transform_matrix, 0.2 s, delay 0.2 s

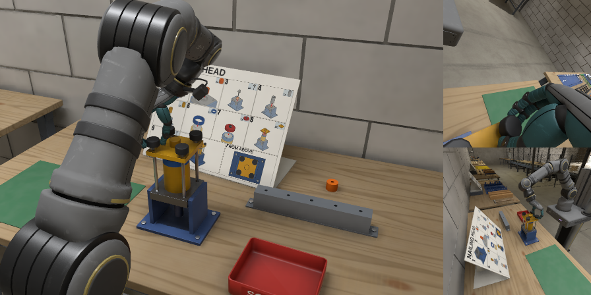R 463 144 222, 1 -1 -100, -50 86 -1, 25, tips 13 20 104, 20 58 105, 5 58 105. Base. Camera -174 -268 605, 82 33 -47, 38 -93 0
matrix: -0.864 -0.503 0.006 0.463 -0.503 0.864 -0.009 0.144 0.000 -0.011 -1.000 0.222; gripper: 0.025; thumb: 0.013 0.020 0.104; index: 0.020 0.058 0.105; middle: 0.005 0.058 0.105
base: 0.000 0.000 0.000

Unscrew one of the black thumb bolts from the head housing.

matrix: -0.869 0.495 0.000 0.462 0.495 0.869 -0.001 0.144 -0.001 -0.001 -1.000 0.223; gripper: 0.031; thumb: 0.014 0.017 0.104; index: 0.021 0.060 0.105; middle: 0.005 0.060 0.105
